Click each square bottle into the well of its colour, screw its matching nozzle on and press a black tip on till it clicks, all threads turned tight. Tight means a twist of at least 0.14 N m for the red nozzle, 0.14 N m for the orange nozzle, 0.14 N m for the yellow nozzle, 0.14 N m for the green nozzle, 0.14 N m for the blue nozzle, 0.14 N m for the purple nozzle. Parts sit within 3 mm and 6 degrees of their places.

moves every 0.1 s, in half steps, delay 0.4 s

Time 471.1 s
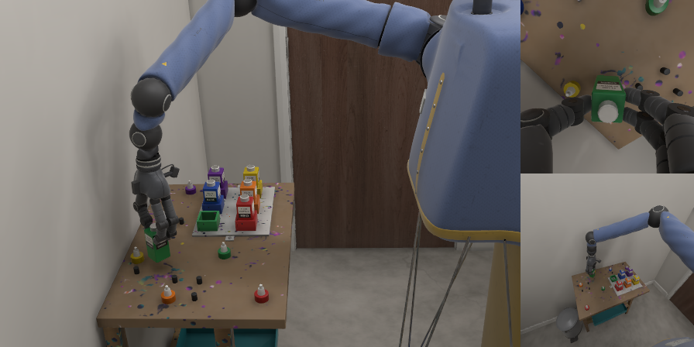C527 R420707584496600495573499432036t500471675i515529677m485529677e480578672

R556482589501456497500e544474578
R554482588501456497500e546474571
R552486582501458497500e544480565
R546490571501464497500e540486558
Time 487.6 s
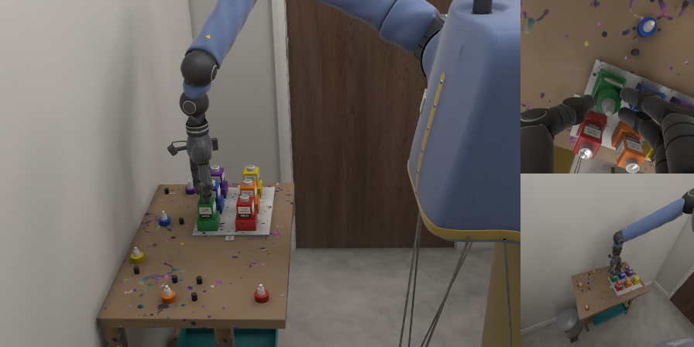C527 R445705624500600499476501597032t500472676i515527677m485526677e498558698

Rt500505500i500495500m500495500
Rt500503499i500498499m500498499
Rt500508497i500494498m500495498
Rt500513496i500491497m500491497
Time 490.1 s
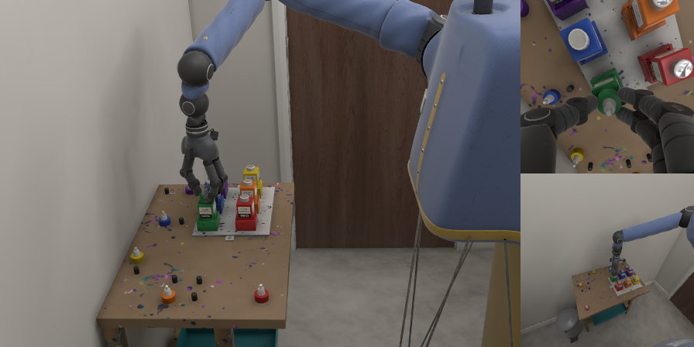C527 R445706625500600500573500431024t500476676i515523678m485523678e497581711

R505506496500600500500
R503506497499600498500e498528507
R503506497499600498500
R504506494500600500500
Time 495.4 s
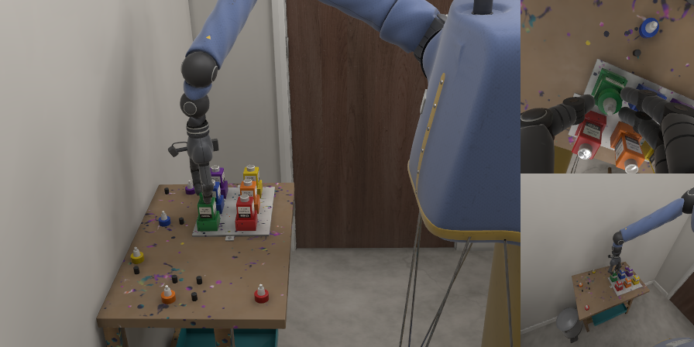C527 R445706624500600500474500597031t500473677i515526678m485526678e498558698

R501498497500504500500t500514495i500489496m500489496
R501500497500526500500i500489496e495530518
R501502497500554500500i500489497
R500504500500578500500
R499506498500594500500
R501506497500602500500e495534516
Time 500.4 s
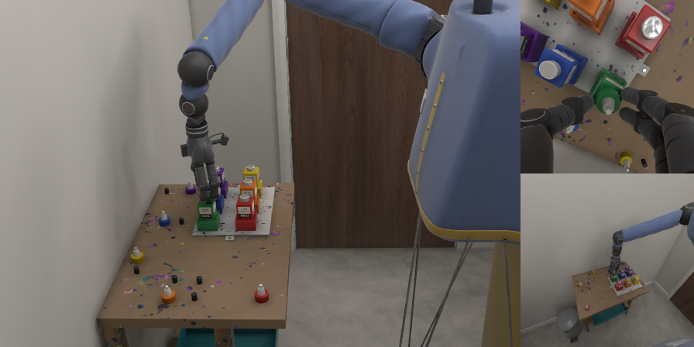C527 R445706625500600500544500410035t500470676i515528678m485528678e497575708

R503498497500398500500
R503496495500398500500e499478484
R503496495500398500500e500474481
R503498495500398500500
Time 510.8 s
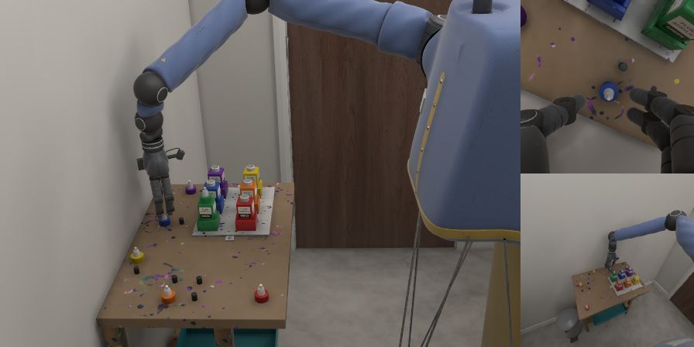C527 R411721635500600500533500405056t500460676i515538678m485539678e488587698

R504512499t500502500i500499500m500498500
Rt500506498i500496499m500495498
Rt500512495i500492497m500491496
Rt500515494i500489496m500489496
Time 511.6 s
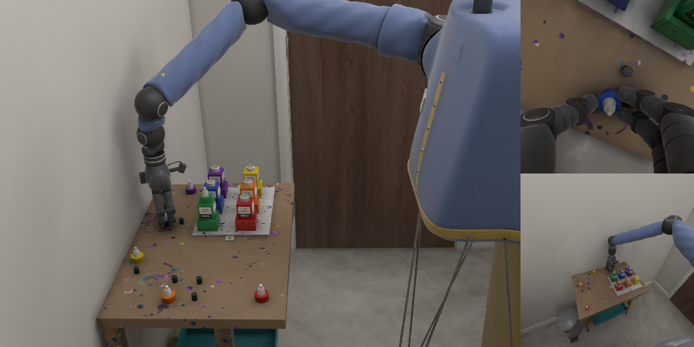C527 R412731635500600500533500405024t500477675i515523677m485523677e486593697

R504484499502496499500
R506470500502488499500e503476495
R513460502500470500500
R522458503500452500500e511482515
R530460507500434500500e514490523
R533466510500420500500e517474520
R535466510500412500500e519482525
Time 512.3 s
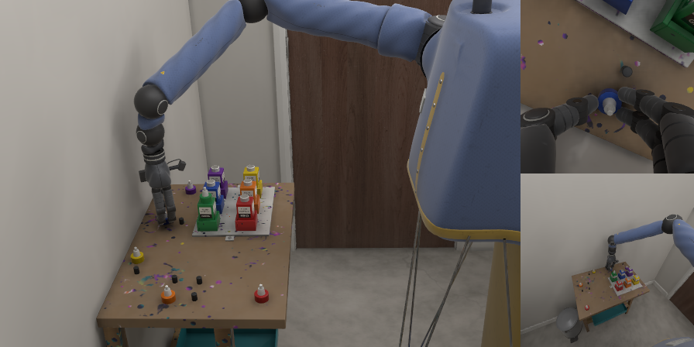C527 R412727636500600500538500408024t500477675i515523677m485523677e487588697

R536462507500412500500e519486527
R537466509502412499500
R535464510500412500500e519478521
R537464509499412498500e523488531
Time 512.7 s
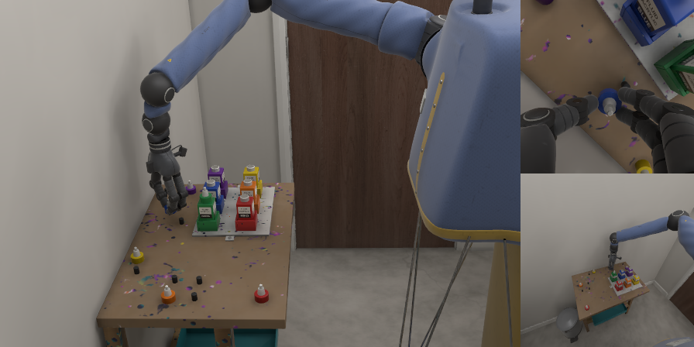C527 R417721637500600500574500432024t500477675i515523677m485523677e490584701

R537464511499412498500
R537464509502412499500
R537466509502412499500e521488525
R534466508500412500500e523496531
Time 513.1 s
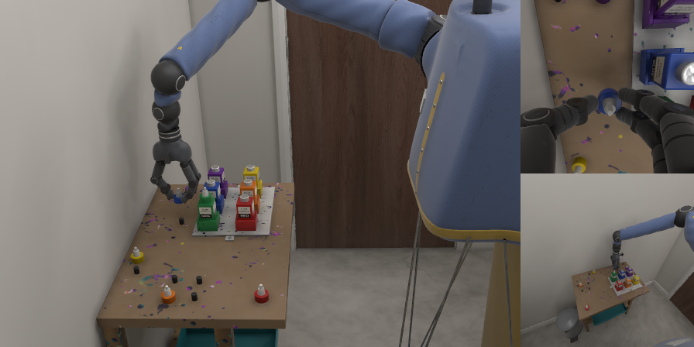C527 R424714639499600500600501490024t500477675i515523677m485523677e495579707

R535472512499412498500e522486522
R537476511499412498500
R536478507500412500500e521498527
R537480509500412500500e520506529
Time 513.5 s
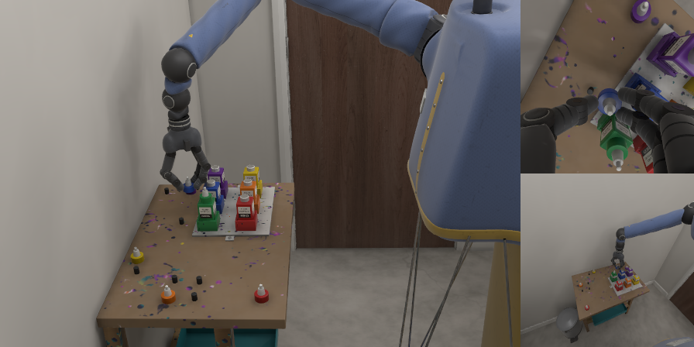C527 R433706642499600501581500559024t500477675i515523677m485523677e502574714

R535484510500414500500e519496521
R533488510500420500500e519484513
R530492507499430498500e514492510
R522502503499448498500e507514515
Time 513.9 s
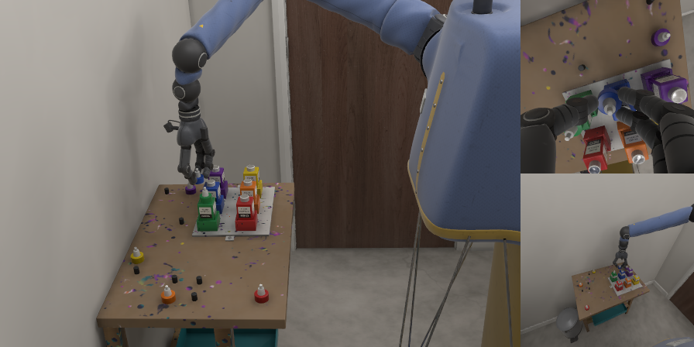C527 R439702644499600500537500593024t500477675i515523677m485523677e506570718

R515514501500468500500e499538517
R508518499500484500500e496536514
R504512499e496522506
R501504497
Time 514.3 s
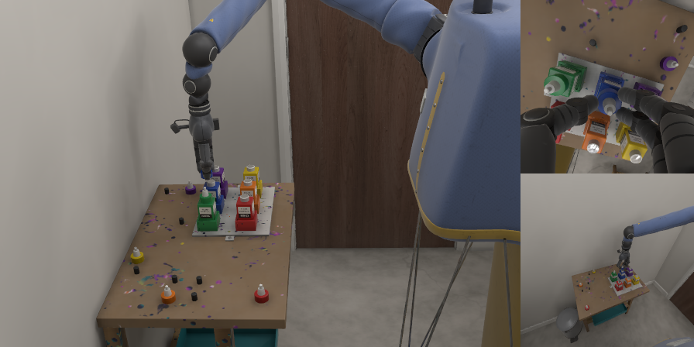C527 R446700647500600499479500598024t500477675i515523677m485523677e510568722

hold
hold
hold
R502500499
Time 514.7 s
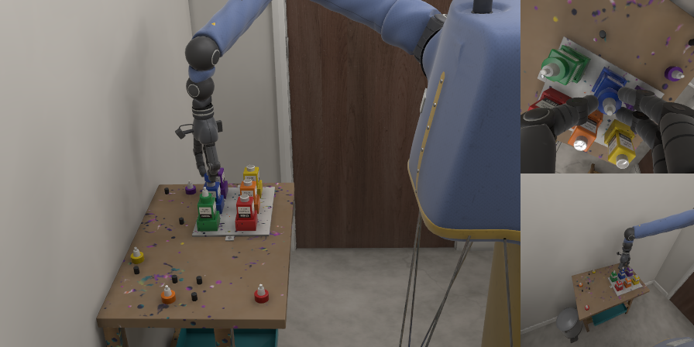C527 R447703647500600499464501593024t500477675i515523677m485523677e510573724

R503502501
R504504501
R504506499
R503508497
R501508497503504501500
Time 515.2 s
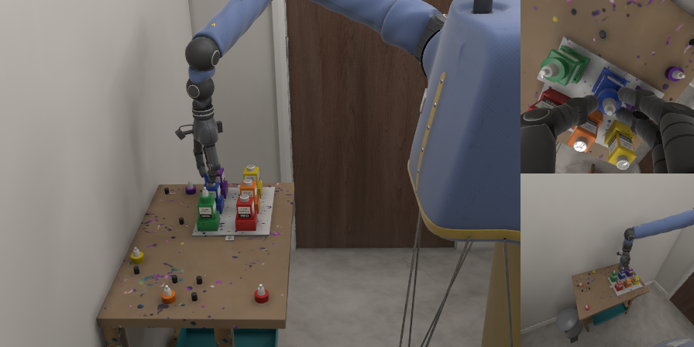C527 R447703647500600499464501593024t500477675i515523677m485523677e510573724

R502508499503526501500
R502510499500552500500
R502510499498578501500
R500510500500594500500e499526511
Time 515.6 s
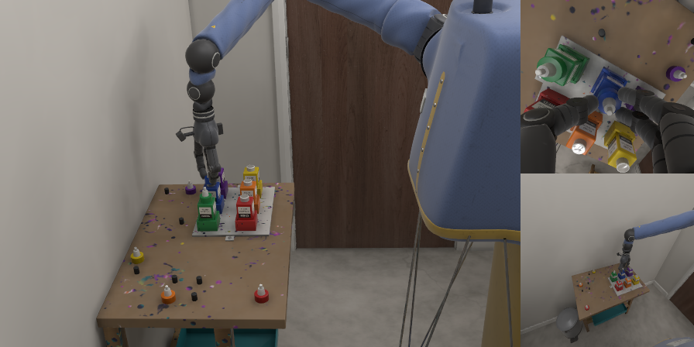C527 R448705647500600499464501593024t500477675i515523677m485522677e510574724

R500510500499602498500e495526504
R499508498499602498500e496530506
R500508500500602500500e499532511
R500508500500602500500e499530509
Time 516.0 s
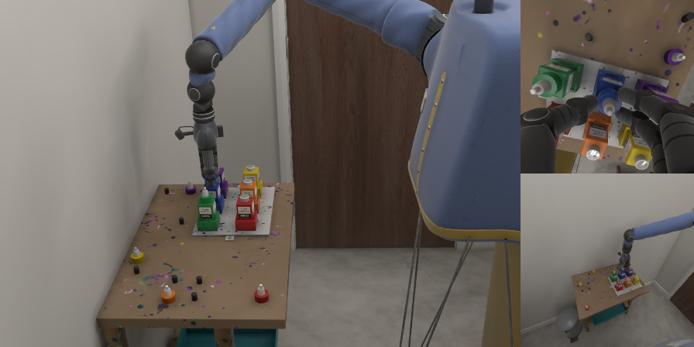C527 R447706647499600500506500600023t500476675i515523677m485522677e509578725

R502510499500604500500e499530509
R501508502500604500500e498530507
R501508502500604500500e501528510
R503508501500602500500e501528508
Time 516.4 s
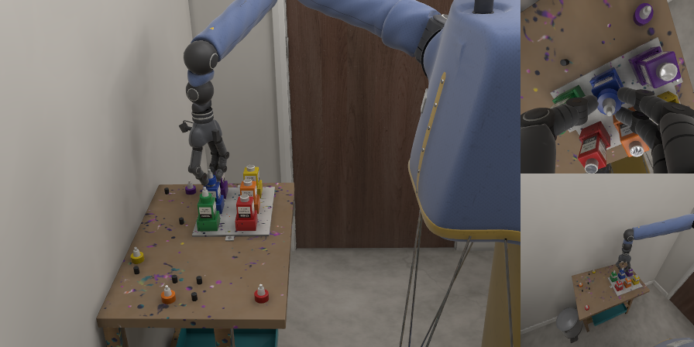C527 R447706647500600500571500570023t500476675i515523677m485522677e509582727

R503508501502602499500e497528505
R503508501502602499500e497528505
R503508501500604500500e501528508
R503508501500604500500e504526511
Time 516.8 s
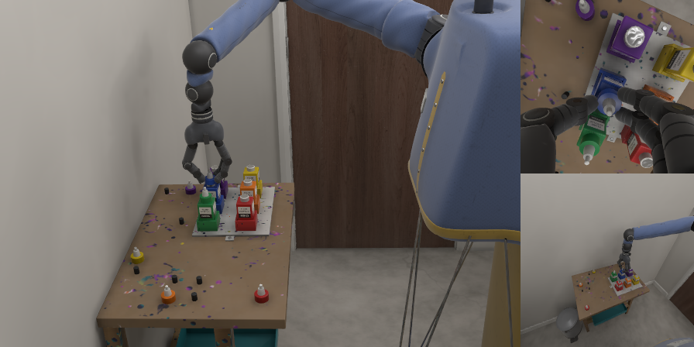C527 R447706648500600500599500512023t500476675i515523677m485522677e509585728

R504508501500602500500e503526510
R504508501502602499500e500526506
R504508501502604499500e500526506
R504508501502604499500e503522510
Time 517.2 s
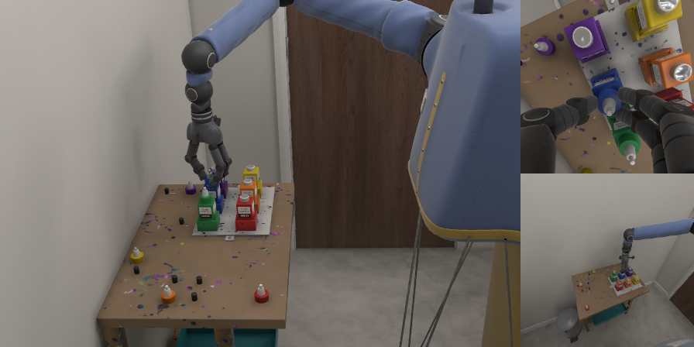C527 R447706648500600500576499435023t500477675i515523677m485522677e510590730

R504508501500600500500e502524506
R504508499500598500500e502524508
R504508499500596500500e502524508
R506508498502596499500e498514501
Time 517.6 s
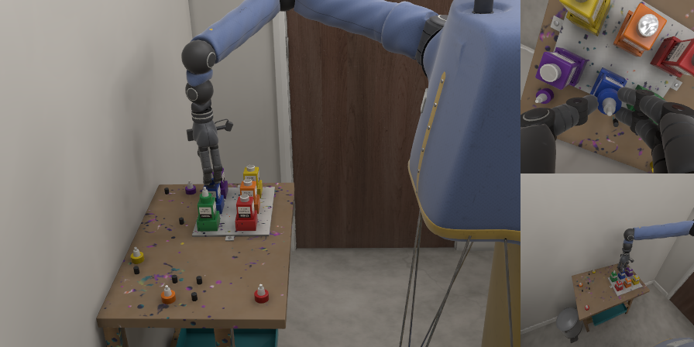C527 R447706649501600500512500401023t500477675i515523677m485522677e510593731

R506508498502594499500e499492498
R504508499502594499500e499492498
R504508499500592500500e501484497
R503508497500588500500e498458488
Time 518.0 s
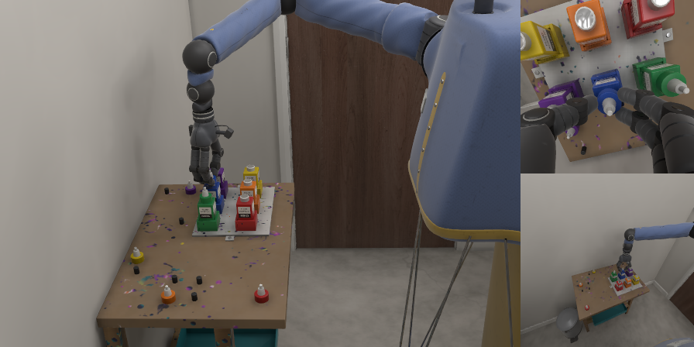C527 R447706649500600499445499416023t500477675i515523677m485522677e510596732

R504508499500566500500e498460488
R504508499499534498500e498486494
hold
hold
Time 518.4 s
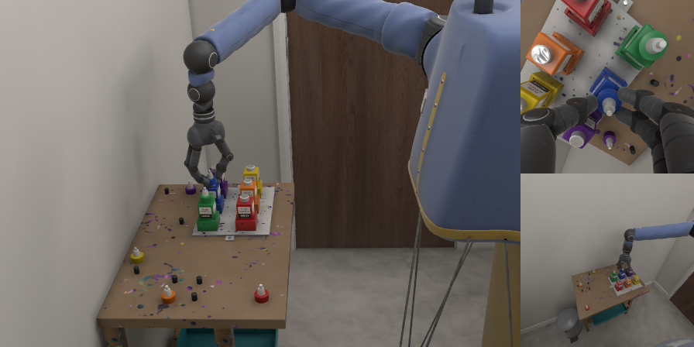C527 R448706648500600499405500468023t500477675i515523677m485522677e510589730

hold
R504506499t500507498i500494498m500495499
R504502499502498499500t500499500i500499500m500499500
R502500499502488499500t500498500i500501500m500501500
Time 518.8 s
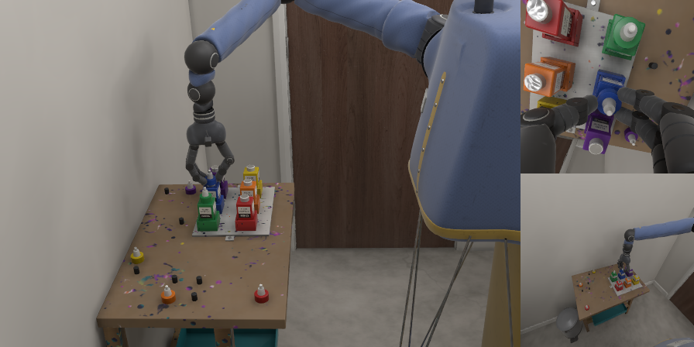C527 R448706648500600499400500490023t500476675i515523677m485522677e510587729

R502498499500478500500t500498500i500503500m500503500
R504496499500464500500t500499500
R504496499500448500500m500502500e502490499
R502496499500428500500
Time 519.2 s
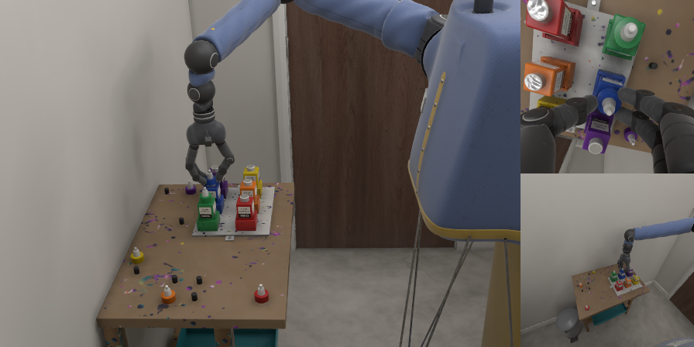C527 R448706648500600500401500488025t500475676i515523677m485523677e510586729

R500496500500410500500
R499496498500402500500i500499500e498484492
R499498498501402502500
R499496498501402502500e496484489
